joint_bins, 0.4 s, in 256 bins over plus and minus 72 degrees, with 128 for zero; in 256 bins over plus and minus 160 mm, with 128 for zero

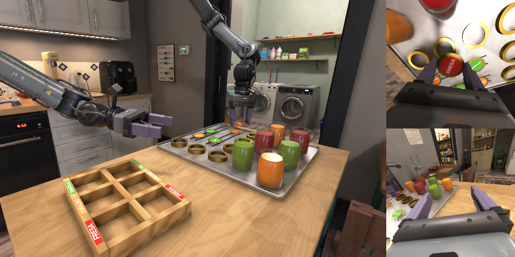R joints 3 20 -78 79 30 17 -159, 320 93 171, 66 74 -10, 75 -67 0, 94. L joints -34 52 3 94 -55 -32 -127, 206 496 101, 0 0 -100, -30 -95 0, 63. Torso joints 725. Base. Camera 809 -109 330, -81 50 -30, 52 86 1

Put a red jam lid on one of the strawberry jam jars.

128 128 128 128 128 128 128 255 160 120 130 117 98 116 199 149 128 128 128 128
